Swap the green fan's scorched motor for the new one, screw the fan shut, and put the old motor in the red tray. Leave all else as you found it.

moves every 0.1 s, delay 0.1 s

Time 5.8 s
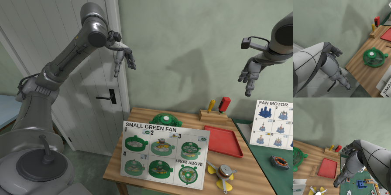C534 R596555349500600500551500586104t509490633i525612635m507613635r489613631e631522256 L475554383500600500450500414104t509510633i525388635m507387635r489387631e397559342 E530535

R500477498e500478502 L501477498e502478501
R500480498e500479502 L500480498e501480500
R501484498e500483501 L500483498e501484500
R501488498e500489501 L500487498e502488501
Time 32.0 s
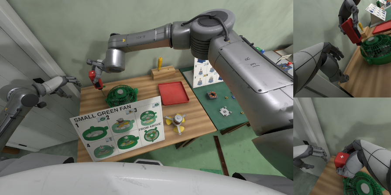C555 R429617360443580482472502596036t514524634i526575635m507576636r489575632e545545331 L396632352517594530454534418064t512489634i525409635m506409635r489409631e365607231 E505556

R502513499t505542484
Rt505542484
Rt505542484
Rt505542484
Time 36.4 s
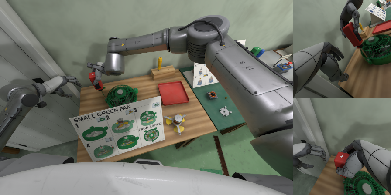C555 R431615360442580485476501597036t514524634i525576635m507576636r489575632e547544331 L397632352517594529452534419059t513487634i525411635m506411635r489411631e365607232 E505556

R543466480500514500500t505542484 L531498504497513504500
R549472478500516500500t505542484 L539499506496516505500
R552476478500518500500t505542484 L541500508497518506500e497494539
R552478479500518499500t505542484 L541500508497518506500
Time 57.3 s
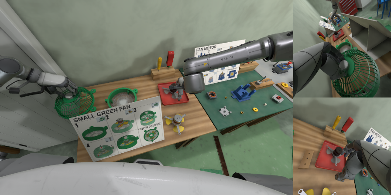C555 R548641350500600500522500598072t511507634i525595636m506595636r488595631e612539316 L396627340500600500404500474029t515473634i525427636m507428635r489434631e350578252 E505556

R499501447499520500500 Lt497463485
R499503448500520500500 Lt497463485
R498514456500517499500 Lt496463485
R499528465499514499500 Lt496463485
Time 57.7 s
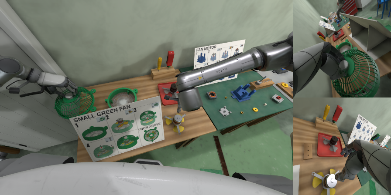C555 R548642329499600501549500587072t511507634i525595636m506595636r488595631e607549319 L396627340500600500404500474029t515473634i525427636m507428635r489434631e350578252 E505556

R500534479499508499500 Lt496463485
R501531491 Lt496463485
R501519497 Lt496463485
Lt496463485
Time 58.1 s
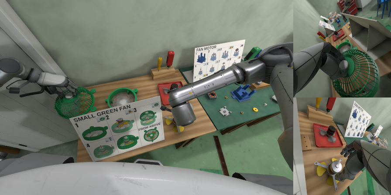C555 R548655323500600500557500582072t511507634i525595636m506595636r488595631e604561319 L396627340500600500404500474029t515473634i525427636m507428635r489434631e350578252 E505556

Lt496463485
Lt496463485
Lt496463485
Lt496463485
Lt496463485
R501500500 Lt496463485
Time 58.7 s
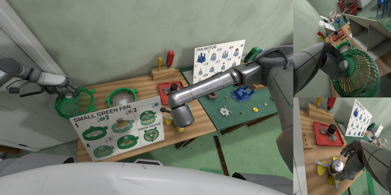C555 R547655322500600500557500582072t511507634i525595636m506595636r488595631e604561320 L396627340500600500404500474029t515473634i525427636m507428635r489434631e350578252 E505556

Lt496463485
R501500499 Lt496463485i498526490
Lt496463485
Lt496463485
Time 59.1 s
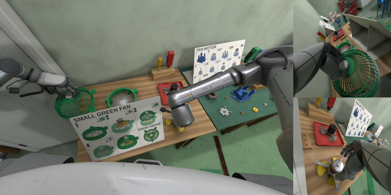C555 R547656323500600500557500582072t511507634i525595636m506595636r488595631e604561320 L396627340500600500404500474029t515473634i527428635m507428635r489434631e350578252 E505556

R501503499t500501500i500498500m500497500r500497500 Lt496463485i495524491m499513495
R501512500500501501500t501503500i500496500m500495500r500495500 Lt496463485
R500520501i500496500m500495500r500495500 Lt496463485
R500523500t501503500i500495500m500495500r500495500 Lt496463486i496525491
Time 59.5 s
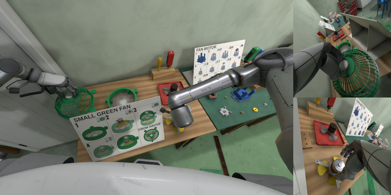C555 R547660323500600500557500582066t512509634i525591636m506590636r488591631e603564319 L396627340500600500404500474029t515473634i527427635m507428635r489434631e350578252 E505556

R501520499t501504500i500495500m500495500r500495500 Lt496463486
R501515498i500495500m500495500r500495500 Lt497463486
R501509498t501504500i500495500m500495500r500495500 Lt497463485
R501504499t501504500i500495500m500494500r500495500 Lt497463485
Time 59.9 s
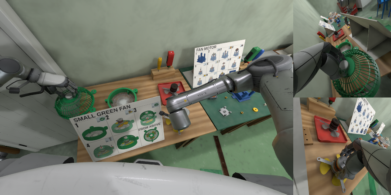C555 R547667323500600500557500582056t512513634i525585636m506584636r488585631e602569319 L396627340500600500404500474029t515473634i528428635m507428635r489434631e350578252 E505556

Rt501504500i500495500m500494500r500495500 Lt497463485
Rt501504500i500495500m500500499r500495500 Lt497463486
Rt501505500i500494500m500501499r500495500 Lt497463486
Rt500500499i500494500r500495500 Lt497463486
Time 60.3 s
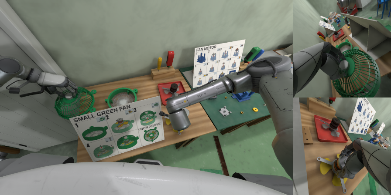C555 R547667323500600500557500582048t513517634i525579636m506583635r488578631e602569318 L396627340500600500404500474029t515473634i528428635m507428635r489434631e350578252 E505556

Rt500504500i500497500m500499500 Lt497463486
Rt501520496i499489497m500494499 Lt497463485
Rt503536491i498482495m500490498 Lt497463485
Rt504543486i497477493m500488497 Lt498463485i495525490
R501499499t504541487i497477493 Lt498463485
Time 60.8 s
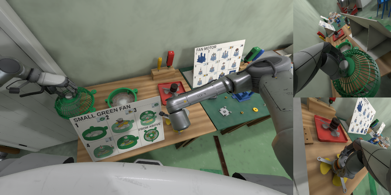C555 R547667323500600500557500582042t514521634i525577635m506582635r488576631e602570319 L396627340500600500404500474029t515473634i528428635m507428635r489434631e350578252 E505556

R501497499t504542486i497475492m500485496r500493498 Lt498463485
R501491499t504541486 Lt498462485
R502478499t504541486 Lt498462485
R503464500t504542485i497475492 Lt498463485
R503450501t504542485 Lt498463485
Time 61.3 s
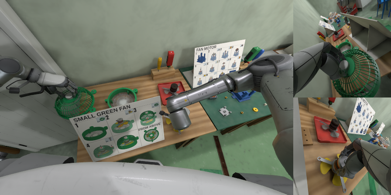C555 R548662323499600500557500582042t514520634i526577635m506581635r488574631e604564319 L396627340500600500404500474029t515473634i528428635m507428635r489434631e350578251 E505556

R501445507500499500500t504542485 Lt498462485
R497450521500498500500t504542485 Lt498462485
R493461536500496500500t504542485 Lt499462485
R489471548500495500500t504542485 Lt499463485
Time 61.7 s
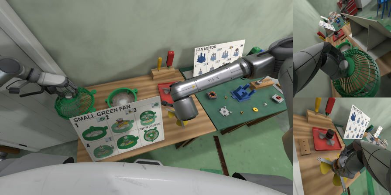C555 R547642329499600500556500583042t514521634i526577635m506581635r488574631e606547320 L396626340500600500404500474029t515473634i528428635m507428635r489434631e350578252 E505556

R486478552500495500500t504542485r501496499 Lt499463485i495526490
R482481553500495500500t504542485 Lt499462485
R478483551500494500500t504542485 Lt499462485
R471484548501493501500t504542485 Lt499462485
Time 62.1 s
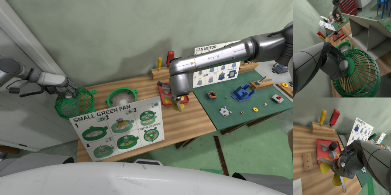C555 R540634350500600499550501587042t514521634i526577635m506581635r488574631e602540321 L396627340500600500404500474028t515473634i529428635m507428635r489434631e350578251 E505556

R464487543501492501500t504542485 Lt499462485
R457490537501491500500t503542485 Lt499462485
R452494532501491500500t503542485 Lt500462485
R449496526501491501500t503542485 Lt500462485
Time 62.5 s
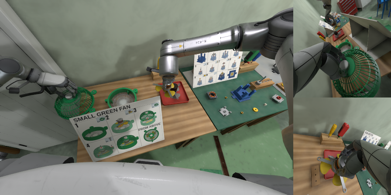C555 R525630368500600499539501592042t514521634i526577635m506581635r489574631e588540327 L396627340500600500404500474028t515473634i529428635m507429635r489434631e350578251 E505556

R447498522501491501500t503542485 Lt500462485
R445501517501491501500t503542485 Lt500462486i493526490
R443504511501492501500t503542485 Lt500462486
R443508504502492501500t503542485 Lt500462485
